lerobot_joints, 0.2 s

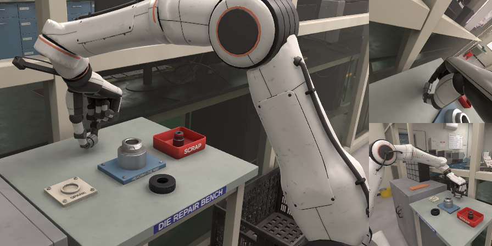R joints -2 23 83 -60 77 64, 714 -93 45, 1 0 -100, 36 -93 0, 19, tips 22 39 176, 22 95 178, 9 64 89, -14 61 79, -31 59 72. Torso joints 334. Camera -9 507 453, 54 -76 -37, -80 -59 4
{"j1.pos": -2.2, "j2.pos": 23.4, "j3.pos": 82.8, "j4.pos": -60.4, "j5.pos": 76.7, "j6.pos": 63.7, "grip.pos": 14, "thumb_x.pos": 21.9, "thumb_y.pos": 39.0, "thumb_z.pos": 176.1, "index_x.pos": 21.6, "index_y.pos": 94.6, "index_z.pos": 177.8, "middle_x.pos": 9.4, "middle_y.pos": 63.7, "middle_z.pos": 89.4, "ring_x.pos": -14.4, "ring_y.pos": 61.0, "ring_z.pos": 79.2, "little_x.pos": -31.0, "little_y.pos": 59.3, "little_z.pos": 72.1, "t1.pos": 334.1}

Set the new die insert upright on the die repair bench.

{"j1.pos": -2.7, "j2.pos": 25.9, "j3.pos": 81.0, "j4.pos": -62.6, "j5.pos": 80.5, "j6.pos": 67.2, "grip.pos": 3, "thumb_x.pos": 23.3, "thumb_y.pos": 54.7, "thumb_z.pos": 172.2, "index_x.pos": 23.8, "index_y.pos": 78.6, "index_z.pos": 173.8, "middle_x.pos": 9.4, "middle_y.pos": 63.8, "middle_z.pos": 89.3, "ring_x.pos": -14.8, "ring_y.pos": 61.5, "ring_z.pos": 78.8, "little_x.pos": -30.4, "little_y.pos": 59.2, "little_z.pos": 72.2, "t1.pos": 334.2}
